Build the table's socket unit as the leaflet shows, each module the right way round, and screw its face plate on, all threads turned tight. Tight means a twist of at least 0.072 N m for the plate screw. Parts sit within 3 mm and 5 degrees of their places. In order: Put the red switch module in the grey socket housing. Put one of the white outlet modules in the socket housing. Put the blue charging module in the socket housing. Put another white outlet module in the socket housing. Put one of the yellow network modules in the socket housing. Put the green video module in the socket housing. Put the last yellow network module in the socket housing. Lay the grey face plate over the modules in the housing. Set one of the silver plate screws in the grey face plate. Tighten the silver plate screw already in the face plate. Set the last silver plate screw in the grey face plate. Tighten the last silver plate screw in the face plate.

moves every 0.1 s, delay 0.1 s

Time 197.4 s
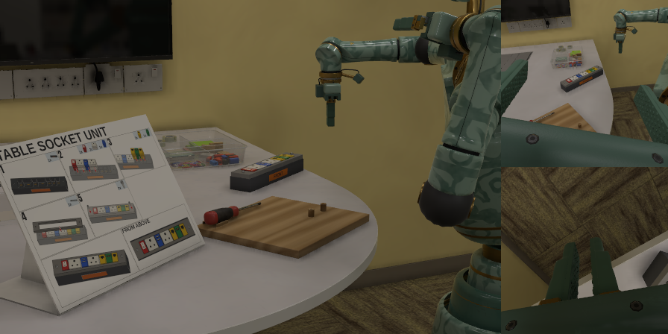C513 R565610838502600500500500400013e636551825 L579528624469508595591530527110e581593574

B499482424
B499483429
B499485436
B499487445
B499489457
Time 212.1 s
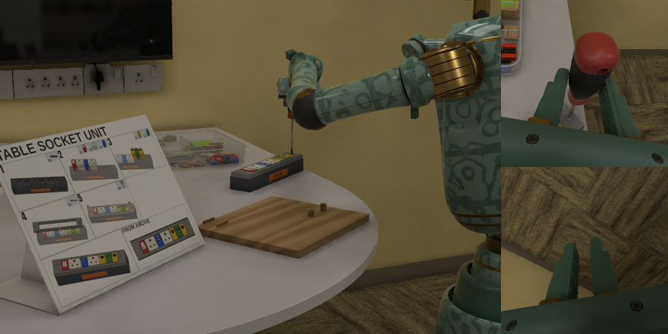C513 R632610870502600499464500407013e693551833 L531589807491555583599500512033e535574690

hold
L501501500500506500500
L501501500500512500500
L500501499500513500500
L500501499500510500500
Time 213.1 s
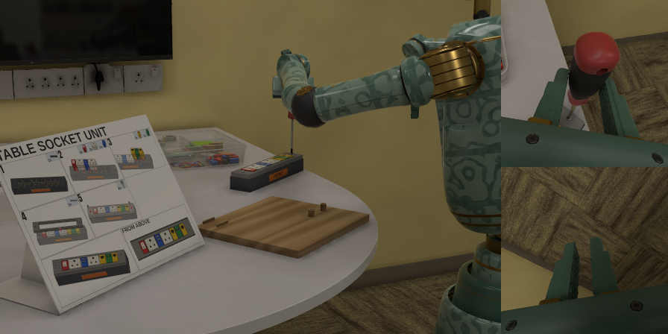C513 R632610870501600499464500407013e693551833 L532589807506554584600500493033e534573690

L501502499500507501500
L500502499499506500500
hold
hold
hold
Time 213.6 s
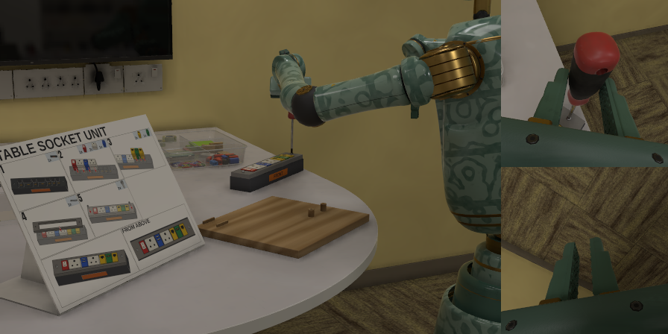C513 R632610870501600499464500407013e693551833 L532589807511554583599500487033e535572690

L500502499499504500500
L500503499499507500500
L500503499499506500500
L501503499499503501500
hold
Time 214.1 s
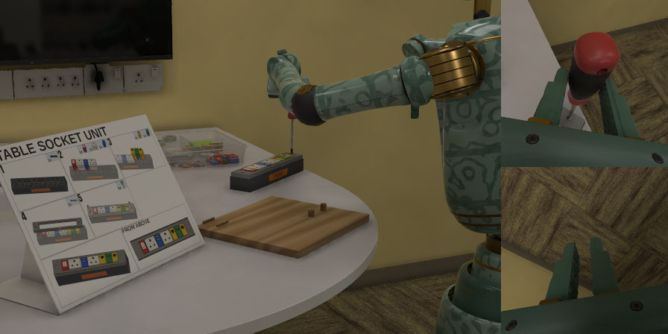C513 R632610870501600500464500407013e693551833 L532589807517554583598500480033e535572691

hold
L500503499499505500500
L500503499499508500500
hold
hold
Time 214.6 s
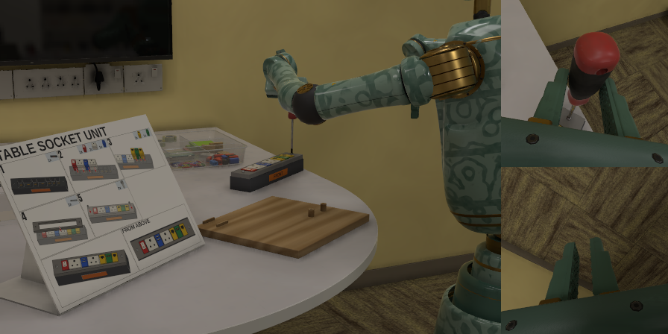C513 R632610870501600500464500407013e693551833 L532589806522554581597500474033e535571692

hold
L500498500499498500500
L499492499499495500500
L497482495
L494475488
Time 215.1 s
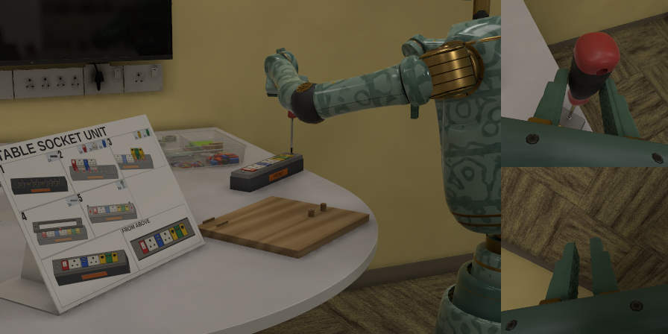C513 R631610870502600499464500407013e693551833 L531587806519555582598500478033e535571692

L485482476500500500500
L476492465
L471499457500500500500
L471500455
L470500455
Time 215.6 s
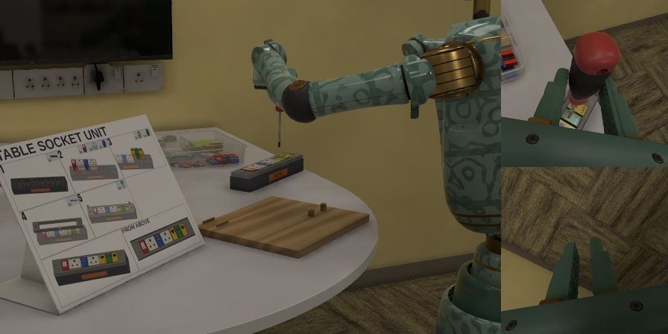C513 R632610870501600499464500407013e693551833 L520582790518555582598500479033e529568679

L470500455499500500500
L470500454
L470500454
L470500455500500500500
L470500457500499500500
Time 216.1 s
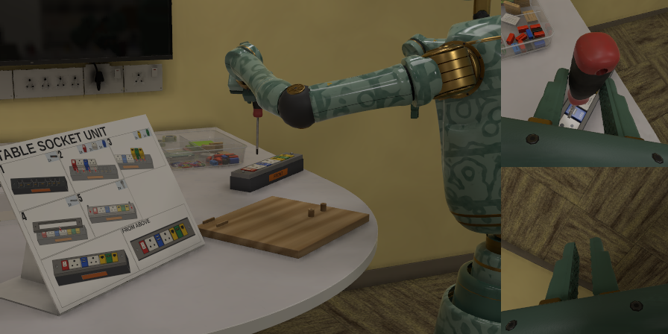C513 R632610870501600499464500407013e693551833 L505582767518555581598500479033e526568661

L475503463
L481505471
L488509482
L495512491
L499509498
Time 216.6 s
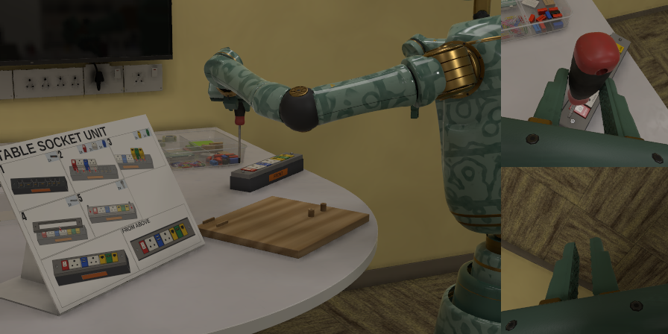C513 R632610870501600499464500407013e693551833 L494585752517555581598500479033e526567650

hold
hold
hold
L502500499
L504501499
L505501499
